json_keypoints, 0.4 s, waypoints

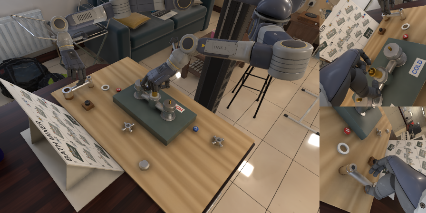R 641 -330 86, 26 0 -97, 0 100 0, 32, tips 15 24 124, 24 71 125, 6 70 125, -10 40 66, -21 39 60. L 469 3 144, 1 -1 -100, -87 50 -1, 28, tips 16 -17 106, 17 -76 107, 6 -44 64, -10 -43 56, -22 -42 51. Base. Camera 938 414 713, -53 -43 -73, -68 72 7
{"right": {"points": [609.9, -330.7, 202.2, 640.9, -356.2, 86.2, 640.9, -304.5, 86.3], "thumb": [15.3, 23.7, 124.1], "index": [23.6, 70.7, 125.2], "middle": [6.0, 70.1, 125.0], "ring": [-9.8, 40.1, 66.4], "little": [-21.4, 39.2, 59.6]}, "left": {"points": [468.0, 3.7, 264.0, 447.9, 14.5, 143.8, 489.6, -9.4, 144.3], "thumb": [15.8, -17.3, 106.4], "index": [16.7, -76.4, 107.0], "middle": [6.2, -44.4, 63.8], "ring": [-10.0, -42.8, 56.2], "little": [-21.9, -41.5, 50.7]}, "base": [0.0, 0.0, 0.000]}

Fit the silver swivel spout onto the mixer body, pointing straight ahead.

{"right": {"points": [609.1, -330.7, 178.0, 640.0, -356.2, 62.0, 640.0, -304.4, 62.2], "thumb": [15.3, 23.4, 124.2], "index": [23.6, 70.9, 125.2], "middle": [6.0, 70.3, 125.1], "ring": [-9.9, 40.9, 65.9], "little": [-21.2, 39.2, 59.7]}, "left": {"points": [468.5, 4.1, 279.5, 448.2, 15.1, 159.3, 490.2, -9.0, 159.8], "thumb": [15.6, -17.0, 106.1], "index": [15.8, -77.0, 107.1], "middle": [6.2, -44.0, 72.8], "ring": [-9.9, -39.3, 64.3], "little": [-20.8, -39.5, 58.2]}, "base": [0.0, -0.1, 0.000]}
